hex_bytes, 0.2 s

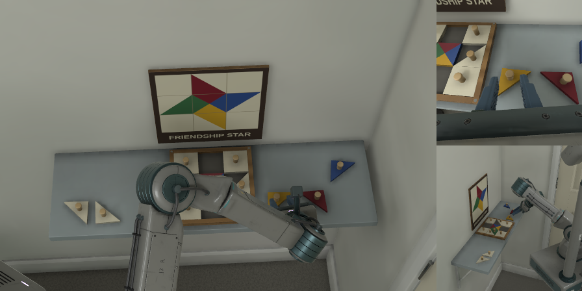R 156 1580 774, -16 64 75, 98 0 21, 32. Camera 1641, 0 86 51, 100 0 0

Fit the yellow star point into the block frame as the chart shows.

7ED7FD8837FF800801B4B
